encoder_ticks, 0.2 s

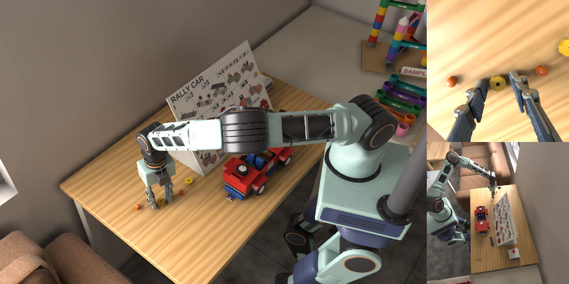R joints -44 69 -49 90 63 52 14, 561 113 25, 0 0 -100, -68 -74 0, 41. Torso joints 406. Base. Camera 192 845 1138, 18 -66 -73, -96 -28 1
1542,2839,1489,3068,2767,2644,2212,41,406,0,0,2048

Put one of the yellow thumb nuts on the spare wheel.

1543,2839,1489,3068,2768,2644,2212,19,406,0,0,2048
